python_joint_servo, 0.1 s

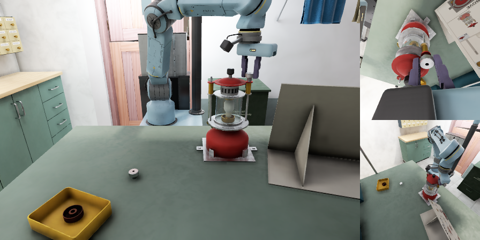R joints -7 33 57 74 -61 105 -116, 471 332 259, 1 0 -100, 61 79 0, 26. Torso joints 391. Base. Camera 1184 180 405, -92 -7 -39, -6 100 -3
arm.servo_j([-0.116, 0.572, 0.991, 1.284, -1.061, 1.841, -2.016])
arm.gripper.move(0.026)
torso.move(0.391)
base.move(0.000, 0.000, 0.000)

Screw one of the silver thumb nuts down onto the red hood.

arm.servo_j([-0.149, 0.554, 0.935, 1.283, -1.015, 1.822, -1.587])
arm.gripper.move(0.017)
